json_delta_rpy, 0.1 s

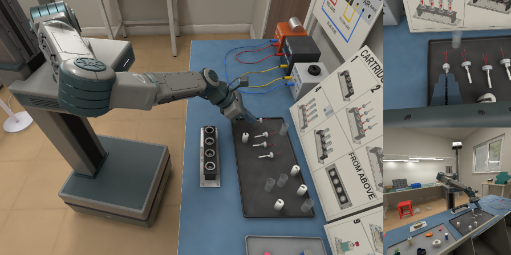R 673 2 45, 73 10 -68, 20 -98 7, 1. Base. Camera 617 -579 652, -17 63 -76, 97 22 -4

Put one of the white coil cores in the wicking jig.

{"arm": {"position": {"x": -4.7, "y": -3.0, "z": 5.6}, "rotation": {"roll": -4.6, "pitch": -1.1, "yaw": 5.9}, "grip": 0.00}}
